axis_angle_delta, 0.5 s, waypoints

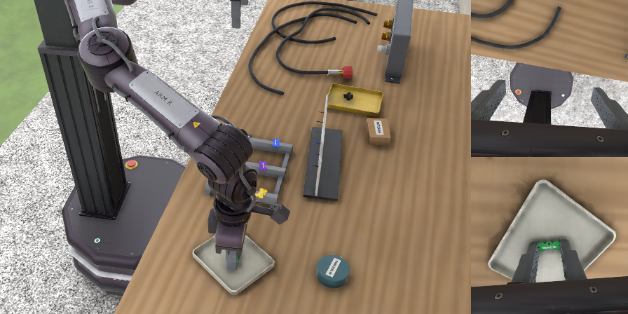R 456 -616 16, 0 0 -100, 1 -100 0, 27. L 374 -33 229, 0 0 -100, 0 -100 0, 110. Camera 577 -1288 892, -13 73 -67, 99 17 0

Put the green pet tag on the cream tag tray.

right position: 0.0 0.0 0.1; rotation: -0.99 0.15 0.05 0.1; gripper: 4.5
left position: 0.0 0.0 0.0; rotation: -0.63 -0.77 -0.11 0.1
